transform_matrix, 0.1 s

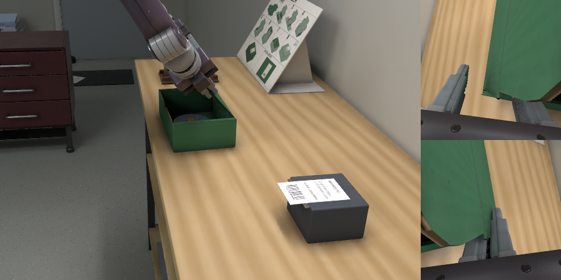R 643 -35 150, 51 55 -66, 79 0 61, 7. L 642 158 147, 53 -54 -66, -78 -1 -62, 58. Base. Camera 399 -1164 571, 20 88 -43, 98 -20 3
right matrix: -0.338 0.790 0.512 0.643 0.837 0.003 0.548 -0.035 0.431 0.614 -0.662 0.150; gripper: 0.007
left matrix: -0.330 -0.784 0.525 0.642 -0.842 -0.007 -0.539 0.158 0.427 -0.620 -0.658 0.147; gripper: 0.058
base: 0.000 0.000 0.000

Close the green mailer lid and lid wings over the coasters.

right matrix: -0.370 0.741 0.560 0.640 0.831 -0.006 0.557 -0.035 0.416 0.671 -0.613 0.146; gripper: 0.000
left matrix: -0.363 -0.719 0.592 0.634 -0.845 -0.014 -0.535 0.158 0.394 -0.694 -0.602 0.138; gripper: 0.060
